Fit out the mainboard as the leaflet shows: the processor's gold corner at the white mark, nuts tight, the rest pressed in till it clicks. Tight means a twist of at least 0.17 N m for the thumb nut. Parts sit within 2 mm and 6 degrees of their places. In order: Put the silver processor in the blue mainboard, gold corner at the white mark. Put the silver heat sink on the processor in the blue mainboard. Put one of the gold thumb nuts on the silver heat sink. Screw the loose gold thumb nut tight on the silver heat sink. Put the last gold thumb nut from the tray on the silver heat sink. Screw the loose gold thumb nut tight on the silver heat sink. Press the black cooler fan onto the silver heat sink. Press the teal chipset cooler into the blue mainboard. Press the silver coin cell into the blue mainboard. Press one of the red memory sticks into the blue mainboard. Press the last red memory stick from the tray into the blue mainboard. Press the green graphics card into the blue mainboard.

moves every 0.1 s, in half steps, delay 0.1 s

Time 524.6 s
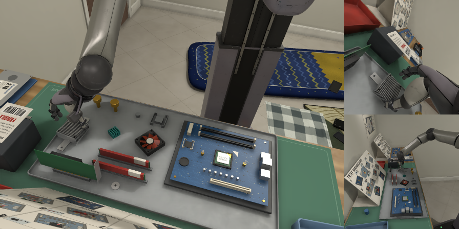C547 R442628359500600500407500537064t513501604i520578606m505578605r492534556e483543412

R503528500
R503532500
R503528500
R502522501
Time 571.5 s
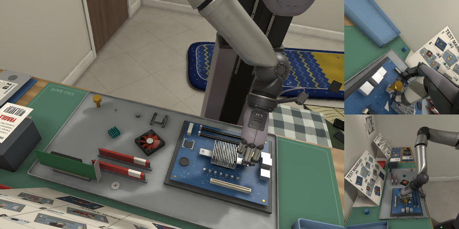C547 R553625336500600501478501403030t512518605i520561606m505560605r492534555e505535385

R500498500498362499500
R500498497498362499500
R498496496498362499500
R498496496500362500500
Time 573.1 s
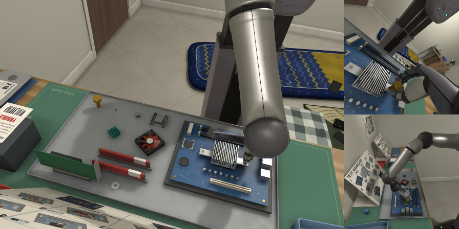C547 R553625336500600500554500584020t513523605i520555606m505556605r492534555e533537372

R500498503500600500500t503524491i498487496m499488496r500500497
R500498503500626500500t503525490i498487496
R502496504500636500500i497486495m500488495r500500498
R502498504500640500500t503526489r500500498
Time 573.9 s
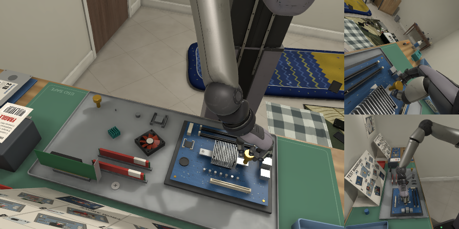C547 R553626336500600500597500475017t512524604i520554605m505554605r492534550e514524382

R503498502500638500500t503522491i499488496m500490496r500501498e416550548
R502498504500638500500t503522492m500491497
R500498503500638500500t503522492i499490497
R500498503499638502500t505521493i498491497r500501499
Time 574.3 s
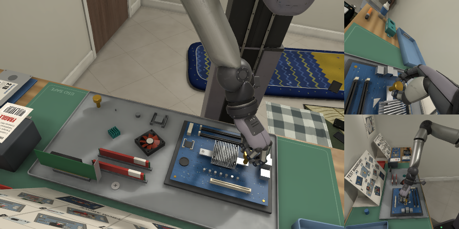C547 R553626336501600500550500413017t511524604i521553605m505554605r492535548e501529390

R500498503499638502500t505520493m500490496
R502498501499638502500t505519494r500501499
R502498501499638502500t504518494e576532440
R502498501499638502500t503518494m499491496
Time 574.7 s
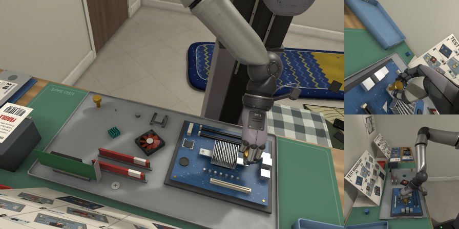C547 R553625336501600501473501404017t512525604i521554606m505555605r492536547e504536385

R503498502499640502500
R504498501499640502500
R502498501502638501500t502520493i498489496
R502498501502638501500t502521492m500491497e557548476
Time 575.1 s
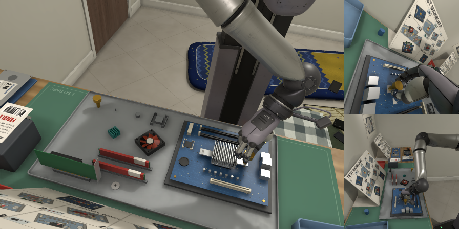C547 R553626336501600500412500452017t513524604i521554605m505554605r492536547e517542377

R502498501500638500500t502522492i498488496
R502498501500638500500t503523491
R500498503500638500500m500490496e540528488
R500498503500638500500t503522492
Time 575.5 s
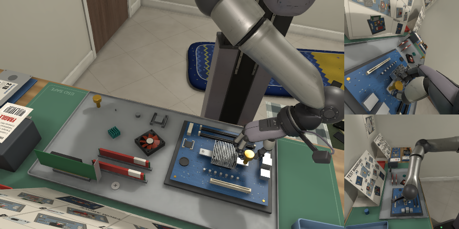C547 R553626336500600500404500529017t512524604i521553605m505554605r492536547e525550373

R500498503500630500500
R502498504500594500500
R502498504500552500500t504520492i497490496m500491496
hold
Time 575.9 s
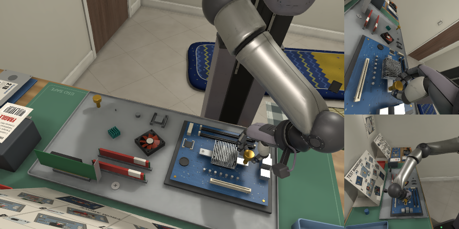C547 R553626336500600500448500586017t512524604i521553605m505554605r492536547e529553372

R503498502
Rt504522492i498489497
Rt505526490i498488496m499490496
Rt505527489i498487495m499489495
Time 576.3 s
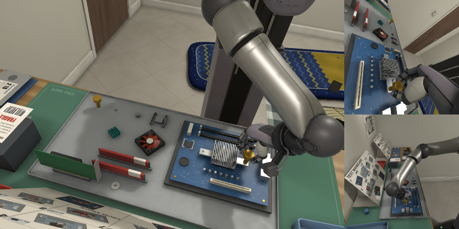C547 R553626336500600500456500590018t512524604i520554605m505554605r492536547e529554373

R503498502500498500500t502514496i499493498m500494498
R503498502500496500500t500499500i500500499m501500500
R503496502500490500500t500498500i500502500m501502500
R503498502499484502500t500497500i500503500m500503500
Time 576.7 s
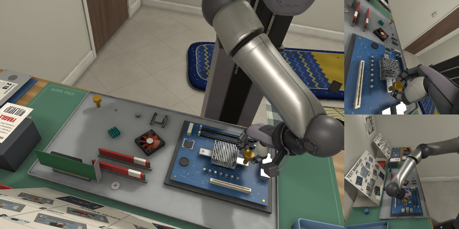C547 R553626336500600500455500589020t512522604i521555605m505555605r492536547e529554372

R502498501499464502500t500497500i500504500m500504500
R502498501499436502500t500497500m500504500
R502498501500410500500t500497500r500499501
R502498501500394500500i499502500r500499504
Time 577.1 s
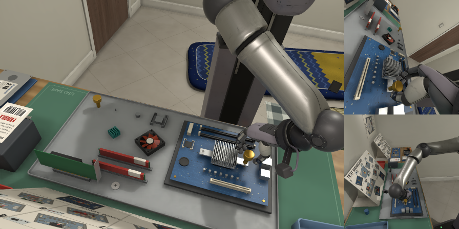C547 R553626336500600500435500576027t512519604i521559605m506559605r492536547e529553372

R502498504500388500500t501499500r500499505
R500498503500388500500r500500505
R502496504500388500500t501505500i500496500m500495500r500499506
R500498503500388500500t500504500i500496500r500499504
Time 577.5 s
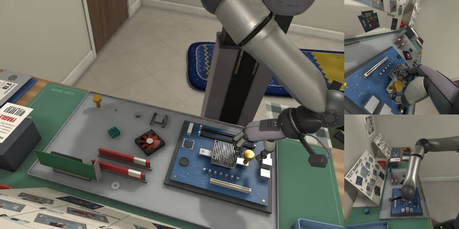C547 R553626336500600500403500523029t512518604i520560605m506560605r492535552e527547373

R503498502500406500500t500504500
R502498504500438500500t500503500i500496500m500495500
R503498502500476500500t500498500m499500500
R503498500500508500500t500505499i500498499m500498499
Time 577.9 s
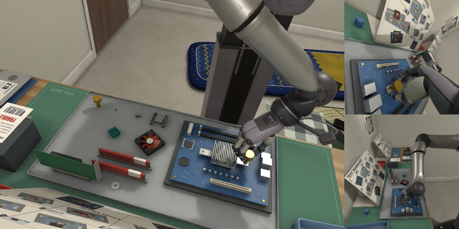C547 R553625336500600500404500474021t513522604i520556605m506555605r492534555e522542375

R503498500500540500500t501517495i499492498m500493497r500500498
R503498500500570500500t502522493i499490497m500490496e523528490
R503498500500580500500r500500497
R502498501500570500500t505521493i498489497m499488496
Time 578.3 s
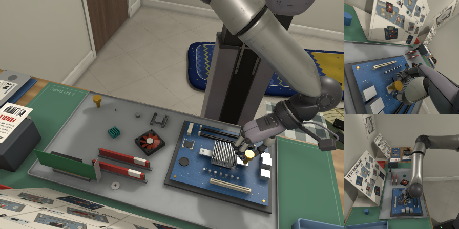C547 R553625336500600500400500497018t510524604i520554605m506555605r492534554e523543374

R502498501500554500500m499488495r500500498
R502498501500542500500r500500498
R502498501500538500500t507523492m499488495r500500498
R502498501500536500500t508526490i498488496m499486494r500500498
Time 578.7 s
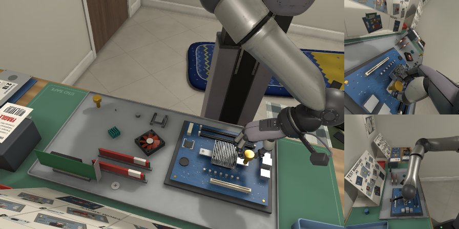C547 R553625336500600500404500528017t510524604i520554605m505554605r492534551e526547373

R502498501499538502500t508528488i498487495m499485493r500500498
R500498500499538502500t509529487i498486495m499484493r500501498
R500498500500538500500r500501498
R500498500500536500500
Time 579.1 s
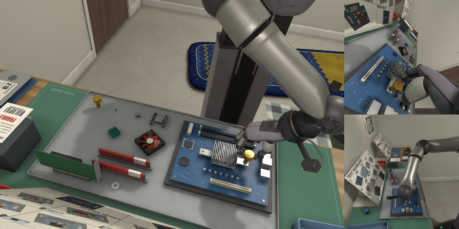C547 R553625336500600500412500548016t509525604i520554605m504554605r492534549e528549372

R498498499500536500500
R498498499500536500500t510529487i497485494r500501499
R498498499500538500500
R497498500500538500500
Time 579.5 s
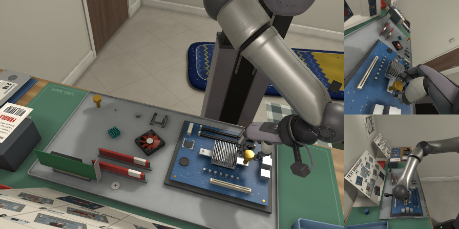C547 R553625336500600500424500565016t508525604i521553605m503553605r492535547e529550372

R499498502500538500500
R499498502500538500500t513529487
R499498502500538500500
R499498502500538500500
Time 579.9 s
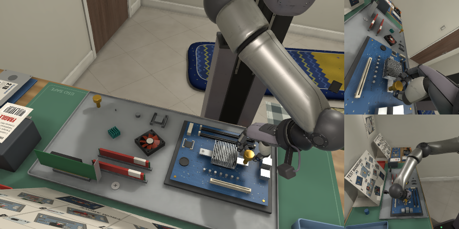C547 R553626336500600500439500579015t508525604i520553605m503553605r492536547e530552372

R499498502499532502500
hold
Rt514529486
R499498502500504500500
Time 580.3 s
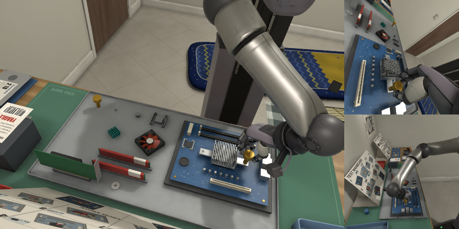C547 R553626336500600500452500588015t508525604i520553605m503553605r492536547e530553372

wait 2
Rt512522492i497489496m501489495
Rt504508498i499496499m501496498
Rt500499500i500501500m500501500
Rt500498500i500502500m499502500
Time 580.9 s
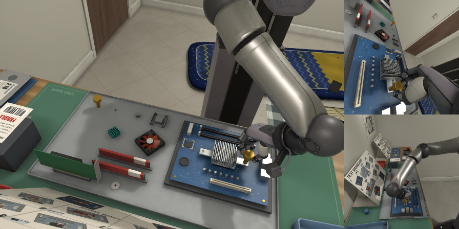C547 R553625336500600500453500588016t508525604i520553605m503554605r492536547e530553372

Rt501497500i500504500m499503500
Rt501497500i500505500m499504500
Rt504495500i500505500m501505500r500499504
Rm502504500
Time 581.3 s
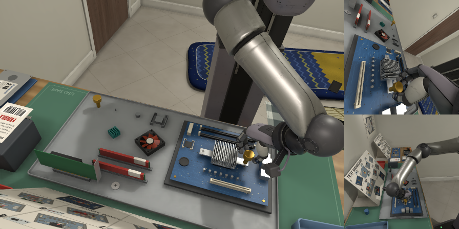C547 R553625336500600500453500588023t507521604i520557605m502557605r492536547e529553372

Rt504498500r500499504
Rt502500500m502501500r500499505
Rt502500501
hold
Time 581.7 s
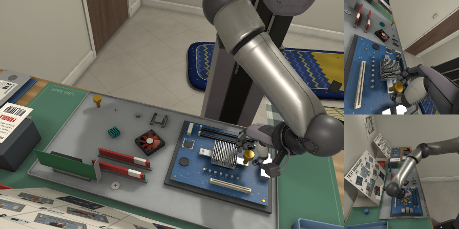C547 R553625336500600500453500588030t511518604i520560605m505561605r492534552e529553372

Rr500500502
R502498501r500500501
hold
R502498501500498500500
R502498501500496500500
R502498501500492500500
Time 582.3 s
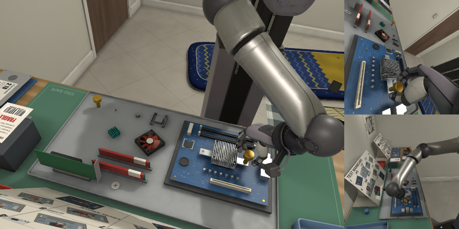C547 R553625336500600500453500588030t512517605i520560605m505561605r492534555e529553372

R502498501500486500500
R503498502500478500500
R503498502500468500500
R503498502499462502500
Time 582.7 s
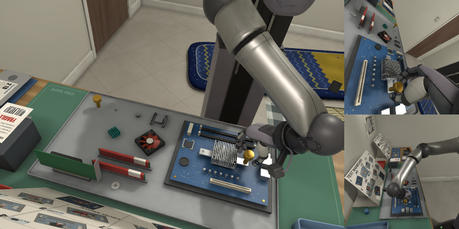C547 R553625336500600500447500585030t512517605i520560605m505561605r492534555e530553372

R503498502499458502500
R503498502500458500500
R502498504500456500500
R502498504500456500500t500506500i500496501m500495500
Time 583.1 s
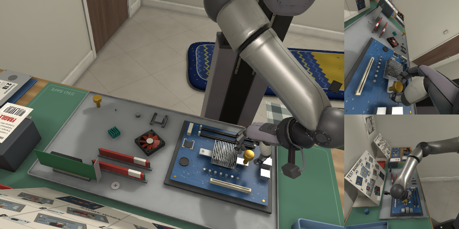C547 R553625336500600500429500571030t512517605i520560605m505561605r492534555e530551372

R502498504500456500500
R503498502500458500500i499496500m500495500
R503498502500458500500t500501500i499494500m500495500
R503500502500458500500i500494500m500495500e490494503
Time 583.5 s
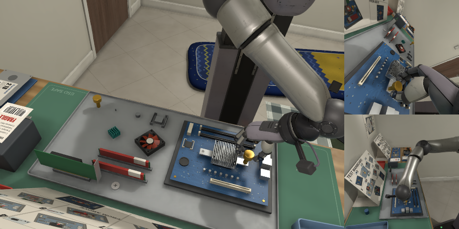C547 R553625336500600500414500551022t513522605i520557606m505556605r492534555e528549372

R503498502500458500500t500501500i500499500m500499500
R503498502500464500500t501514496i499495498m500496498r500500499
R503500500500474500500t502526490i498489495m500491495r500500497
R503500500500492500500t503532485i498484493m499487493
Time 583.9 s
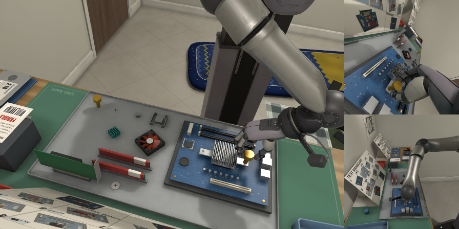C547 R553625336500600500404500529020t513522605i520555606m505554605r492534555e527547373

R500498500498512499500t502527489i498485495m499489495
R500498500497528500500t503528488i498483494m499487494r500500498
R498498499499538502500t503526489i497484495m500488495r500500498
R500498500500542500500t503521492i498488496m500491496r500500498
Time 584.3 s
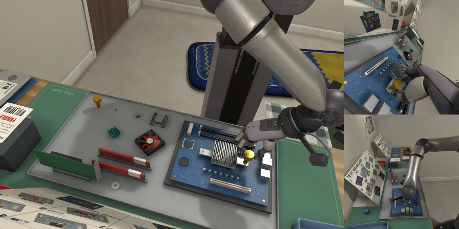C547 R553626336500600500405500531017t512525604i520555605m504553604r492534552e527547373

R500498500500542500500r500500498
R500498500500542500500t506522492r500500498
R500498500500542500500r500500498
R500498500500544500500t508525490i498488496m500488495r500501498
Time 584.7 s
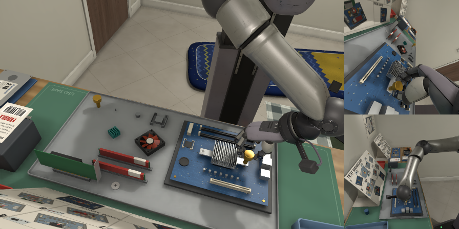C547 R553626336500600500415500552017t509524604i520554605m505554605r492534550e528549372

R500498500500544500500t509528488i497486495m500487494
R499498502500544500500t511530486i497485494m500485493
R499496502500544500500r500501499
R499496502500544500500t514530486
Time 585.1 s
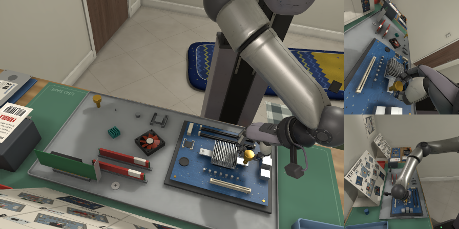C547 R553626336500600500430500571015t506525603i521552605m505554605r492535548e529551372

R499496502500544500500t516530487
R500496503500536500500
Rt518530486i496487495m499484493r500501500
hold
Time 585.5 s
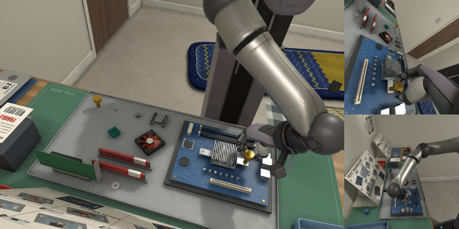C547 R553626336500600500448500586014t504526603i521551604m506554605r492536547e529553372

Rt520531486
hold
Rt521531485i497486494
Rt513524491i497489496m499487495
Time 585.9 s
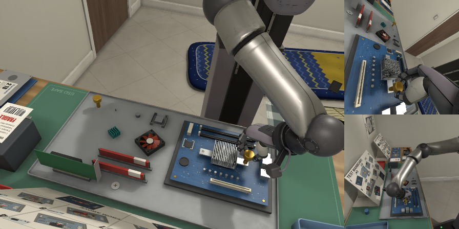C547 R553626336500600500452500588015t505526603i521551605m506554605r492537547e529553372

Rt506509499i499496499m499496499
Rt499499500i500501500m500501500
Rt500498500i500502500m500502500
R502498501t501497500i500504500m500503500
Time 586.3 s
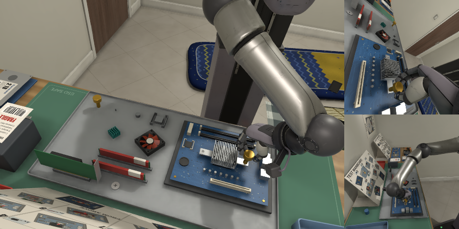C547 R553625336500600500452500588018t503524604i521552605m506556605r492537547e529553372

Rt501497500i500504500m500504500
Rt505493500i499507500m500506500r500498503
Rt507495501m500503500r500498505
Rt507497501r500498506
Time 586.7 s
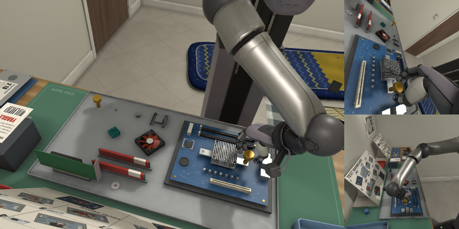C547 R553625336500600500452500588028t506519604i521558605m506561605r492535549e529553372

Rr500499505
Rt502501500
Rt501501500r500500502
Rt501501500
Rr500500501
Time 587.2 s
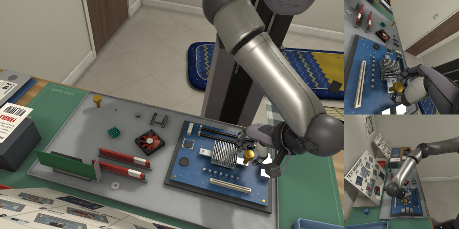C547 R553625336500600500452500588030t512518604i520561605m506561605r492534555e529553372

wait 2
R502498501499456502500
R502498501499412502500
R502498501500374500500
R503498502500362500500e476462504
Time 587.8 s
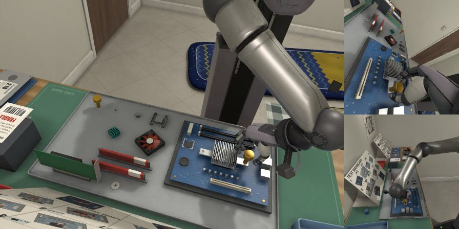C547 R553626335500600500430500571030t512518604i520561605m506561605r492534555e529552372

R502498501500360500500
R502498501500360500500
R500496503500360500500
R502498504502360501500e442460525
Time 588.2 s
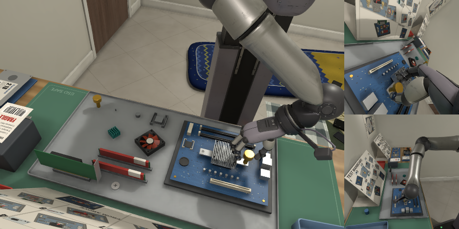C547 R553626335500600500400500499030t512518604i520561605m506561605r492534555e525545373

R502498504500360500500
R503498502499360502500
R503498502500360500500
R503498502500360500500
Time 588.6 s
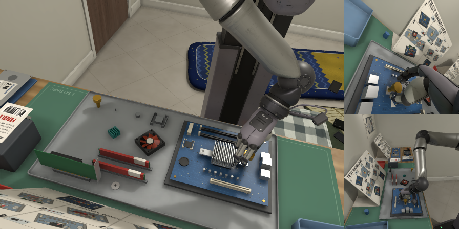C547 R553625335500600500432500427031t513518605i520561605m506561605r492534555e514538378

R502498504500360500500e420476562
R500494503500366500500
R495478506496402502500
R485460509493442505500
